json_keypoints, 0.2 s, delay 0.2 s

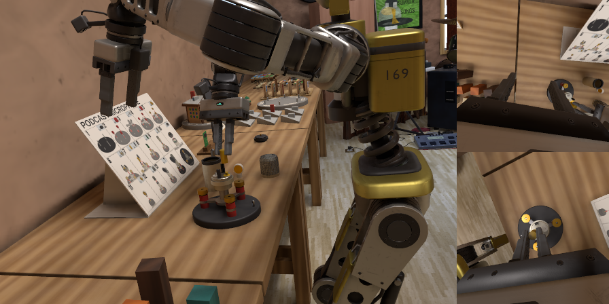R 323 111 984, 6 38 -92, 99 -17 -1, 15. L 446 320 1148, 33 -5 -94, -14 -99 0, 67. Base. Camera 29 1023 1256, 28 -92 -28, -96 -26 -13
{"right": {"points": [316.0, 65.3, 1094.7, 305.6, 114.2, 984.2, 340.0, 108.4, 983.9]}, "left": {"points": [406.4, 325.7, 1260.5, 440.2, 276.8, 1147.6, 452.4, 362.7, 1147.4]}, "base": [0.0, 0.0, 0.000]}

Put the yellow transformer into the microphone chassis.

{"right": {"points": [314.6, 63.6, 1090.6, 312.4, 111.4, 980.2, 332.2, 108.1, 980.2]}, "left": {"points": [406.1, 325.9, 1260.6, 440.0, 277.0, 1147.7, 452.1, 362.9, 1147.5]}}
